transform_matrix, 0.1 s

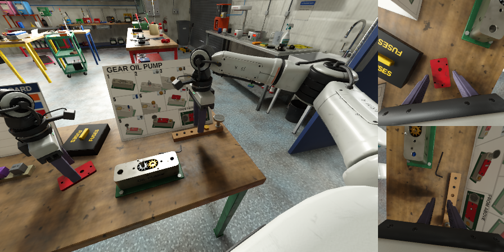R 514 -281 89, 0 1 -100, 98 -18 -1, 37. L 568 185 41, 0 0 -100, -96 -29 0, 76. Base. Camera 145 -40 462, 67 -36 -65, -47 -88 0
right matrix: 0.185 0.983 -0.005 0.514 0.983 -0.185 0.007 -0.281 0.006 -0.006 -1.000 0.089; gripper: 0.037
left matrix: 0.285 -0.958 -0.002 0.568 -0.958 -0.285 -0.002 0.185 0.001 0.002 -1.000 0.041; gripper: 0.076
base: 0.000 0.000 0.000

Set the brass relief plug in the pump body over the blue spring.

right matrix: 0.186 0.983 0.000 0.534 0.982 -0.186 0.002 -0.321 0.002 0.000 -1.000 0.086
left matrix: 0.285 -0.958 -0.002 0.568 -0.958 -0.285 -0.001 0.185 0.001 0.002 -1.000 0.041
